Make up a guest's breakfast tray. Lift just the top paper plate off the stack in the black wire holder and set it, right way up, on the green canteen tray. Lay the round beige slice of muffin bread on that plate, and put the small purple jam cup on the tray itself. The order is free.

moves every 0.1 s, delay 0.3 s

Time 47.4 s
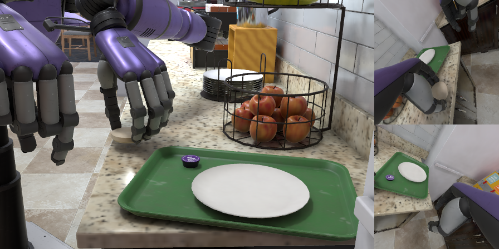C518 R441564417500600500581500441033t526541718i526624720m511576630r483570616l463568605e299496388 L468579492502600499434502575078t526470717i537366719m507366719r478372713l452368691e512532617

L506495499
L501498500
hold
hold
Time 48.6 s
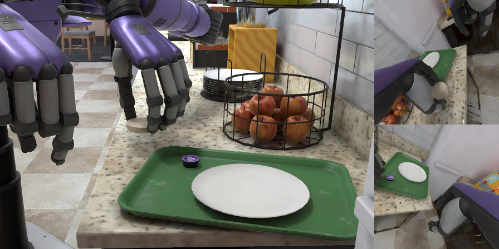C518 R442564417500600500580500441033t526541718i526624720m511576630r483570616l463568605e299496388 L478574485502600500436501577076t526469717i537367719m507367719r478372713l452368691e512528615

L527496460497505499500
L528495461496503499500m500502500e493500482
L529495463495497498500e491499478
L531495464495489498500e487500471
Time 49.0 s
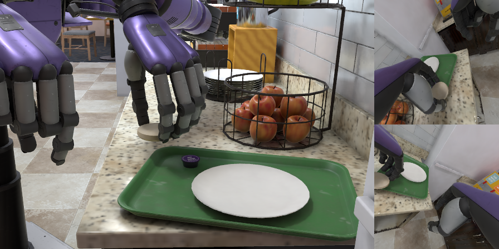C518 R441564417500600500580500441033t526541718i526624720m511576630r483570616l463568605e299496388 L490572466501600503444498583075t526469718i537368719m507367719r478372713l452369691e510525606

L531496466495484498500e484501467
L533497468496483497500e482498465
L535497470496483496500e481496466
L536496472496482496500t500496500i500503500r500501500l500501500e478495463
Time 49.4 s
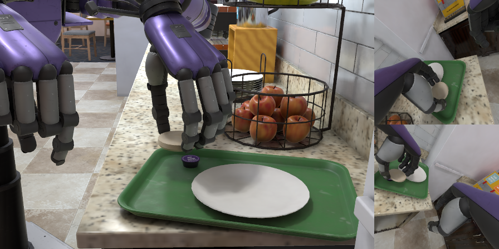C518 R441564417500600500580500441033t526541718i526624720m511576630r483570616l463568605e299496388 L502571451499600503437497578074t526468718i537368719m507368719r478373713l452369691e504521593

L537499474497482496500e475494463
L537505475497484496500
L532514479497488496500
L524522485496492495500
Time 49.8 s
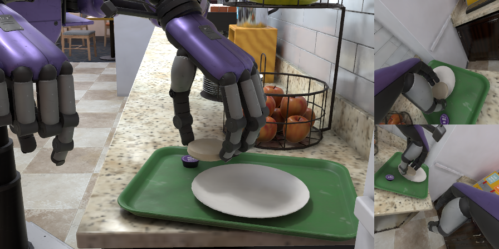C518 R441564417500600500580500441033t526541718i526624720m511576630r483570616l463568605e299496388 L520571437499600503417497556073t526468718i537368720m507368719r478373713l452370691e495516577

L515524492496496495500i500504499m500502500r500501500l500501500
L506522498
L502516500497499496500
L499511501i500502500
